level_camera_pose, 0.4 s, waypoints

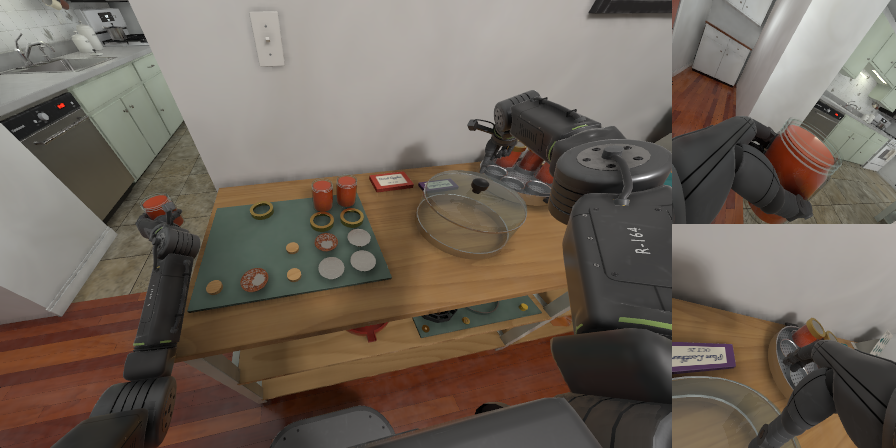R 460 353 614, 4 100 -2, 60 -1 80, 81, tips 13 -10 103, 20 89 104, 5 90 106, -8 34 56, -18 33 50. L -482 425 463, -20 29 94, 98 0 21, 64, tips 12 -2 105, 17 -79 107, 3 -79 105, -11 -78 102, -23 -78 90. Base. Head -11 45. Camera 1281, 0 71 71, 100 0 0
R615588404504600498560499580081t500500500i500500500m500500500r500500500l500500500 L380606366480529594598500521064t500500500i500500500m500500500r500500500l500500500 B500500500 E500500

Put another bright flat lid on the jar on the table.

R615588403 L380606366480529594598500521050t503467496i500511501m501513499r501506500l500499500 B489572502
